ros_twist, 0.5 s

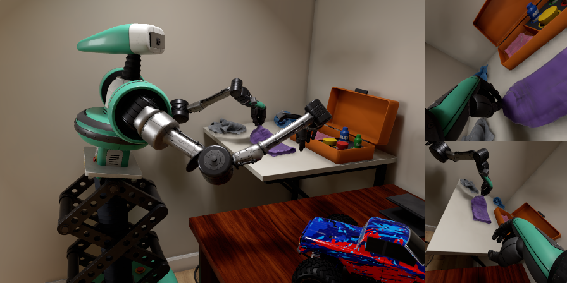R 590 -317 119, 15 30 -94, 42 84 34, 24, tips 15 27 125, 21 66 125, 4 67 125, -13 67 122, -27 69 109. L 640 97 82, 13 21 -97, -98 -13 -16, 0, tips 15 -43 124, 21 -59 126, 4 -49 125, -13 -48 122, -27 -50 109. Base. Camera -102 -1298 498, 33 89 -31, 94 -35 1

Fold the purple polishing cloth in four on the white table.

right_twist: {linear: {x: 0.000, y: 0.000, z: 0.000}, angular: {x: 0.00, y: 0.00, z: 0.00}}
right_gripper: {position: 0.024}
right_thumb: {thumb_x: 0.000, thumb_y: 0.000, thumb_z: 0.000}
right_index: {index_x: 0.000, index_y: 0.000, index_z: 0.000}
right_middle: {middle_x: 0.000, middle_y: 0.000, middle_z: 0.000}
right_ring: {ring_x: 0.000, ring_y: 0.000, ring_z: 0.000}
right_little: {little_x: 0.000, little_y: 0.000, little_z: 0.000}
left_twist: {linear: {x: 0.005, y: -0.033, z: 0.026}, angular: {x: 0.11, y: -0.06, z: -0.08}}
left_gripper: {position: 0.000}
left_thumb: {thumb_x: 0.000, thumb_y: 0.000, thumb_z: 0.000}
left_index: {index_x: 0.000, index_y: 0.000, index_z: 0.000}
left_middle: {middle_x: 0.000, middle_y: 0.000, middle_z: 0.000}
left_ring: {ring_x: 0.000, ring_y: 0.000, ring_z: 0.000}
left_little: {little_x: 0.000, little_y: 0.000, little_z: 0.000}
cmd_vel: {linear: {x: 0.000, y: 0.000}, angular: {z: 0.000}}
